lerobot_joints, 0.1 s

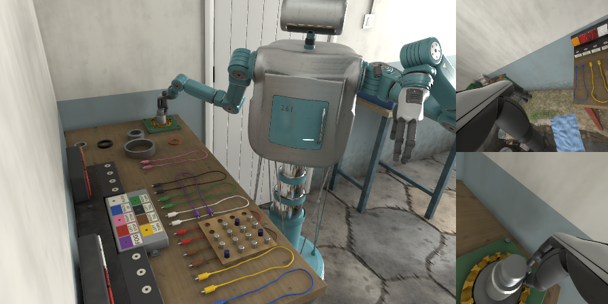R joints -33 10 99 92 24 -68 37, -166 -716 896, 12 -11 -99, -53 -85 3, 9, tips 15 30 124, 16 62 125, 6 45 63. L joints 83 50 -42 113 65 -107 46, 489 265 1215, 0 0 -100, -100 0 0, 96, tips 15 12 123, 21 -106 124, 4 -106 125. Torso joints 355. Base. Camera 1286 83 1578, -84 -25 -49, -30 95 3
{"right_j1.pos": -33.3, "right_j2.pos": 10.4, "right_j3.pos": 99.1, "right_j4.pos": 92.2, "right_j5.pos": 23.8, "right_j6.pos": -68.2, "right_j7.pos": 36.6, "right_grip.pos": 9, "right_thumb_x.pos": 14.8, "right_thumb_y.pos": 29.6, "right_thumb_z.pos": 124.1, "right_index_x.pos": 15.6, "right_index_y.pos": 61.8, "right_index_z.pos": 125.2, "right_middle_x.pos": 6.3, "right_middle_y.pos": 44.9, "right_middle_z.pos": 63.1, "left_j1.pos": 83.1, "left_j2.pos": 49.6, "left_j3.pos": -41.6, "left_j4.pos": 112.9, "left_j5.pos": 64.6, "left_j6.pos": -106.8, "left_j7.pos": 46.4, "left_grip.pos": 100, "left_thumb_x.pos": 15.2, "left_thumb_y.pos": 12.0, "left_thumb_z.pos": 123.1, "left_index_x.pos": 21.2, "left_index_y.pos": -105.7, "left_index_z.pos": 124.2, "left_middle_x.pos": 4.1, "left_middle_y.pos": -106.2, "left_middle_z.pos": 125.3, "t1.pos": 355.2, "forward.pos": 0.0, "left.pos": 0.0, "turn_left.pos": 0.0}

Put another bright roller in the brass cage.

{"right_j1.pos": -34.0, "right_j2.pos": 10.7, "right_j3.pos": 99.7, "right_j4.pos": 93.4, "right_j5.pos": 24.4, "right_j6.pos": -69.8, "right_j7.pos": 36.8, "right_grip.pos": 11, "right_thumb_x.pos": 14.8, "right_thumb_y.pos": 27.6, "right_thumb_z.pos": 124.1, "right_index_x.pos": 14.7, "right_index_y.pos": 65.5, "right_index_z.pos": 125.1, "right_middle_x.pos": 6.3, "right_middle_y.pos": 41.9, "right_middle_z.pos": 69.1, "left_j1.pos": 83.1, "left_j2.pos": 49.6, "left_j3.pos": -41.6, "left_j4.pos": 112.9, "left_j5.pos": 64.6, "left_j6.pos": -106.8, "left_j7.pos": 46.4, "left_grip.pos": 100, "left_thumb_x.pos": 15.2, "left_thumb_y.pos": 12.0, "left_thumb_z.pos": 123.1, "left_index_x.pos": 21.2, "left_index_y.pos": -105.7, "left_index_z.pos": 124.2, "left_middle_x.pos": 4.1, "left_middle_y.pos": -106.2, "left_middle_z.pos": 125.3, "t1.pos": 355.2, "forward.pos": 0.0, "left.pos": 0.0, "turn_left.pos": 0.0}
